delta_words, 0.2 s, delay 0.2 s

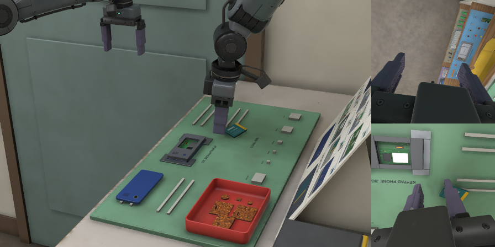R 70 609 1266, -9 99 8, 15 -7 99, 38. L -182 535 1612, 0 100 0, 93 0 -37, 94. Base. Camera 661, -1 43 90, 100 2 0

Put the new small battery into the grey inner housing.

R right 32 up 1 away 22 tipaway 7 ccw 42 tipright 2 L right 0 B500500500
